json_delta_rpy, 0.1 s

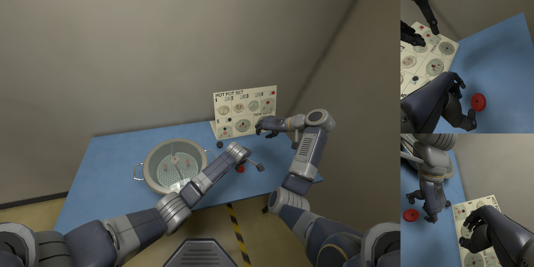R 578 -311 983, 33 -4 -94, 48 87 13, 26, tips 15 26 125, 21 67 125, 4 67 125, -13 68 122, -28 70 109. L 506 -223 836, 0 0 -100, -77 64 0, 36, tips 15 -12 112, 15 -82 113, 6 -44 74, -10 -40 66, -22 -39 59. Base. Head 0 47. Camera 114 -2 1490, 68 0 -73, 0 -100 0

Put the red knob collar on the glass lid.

{"left": {"position": {"x": -0.2, "y": -0.1, "z": -12.3}}}
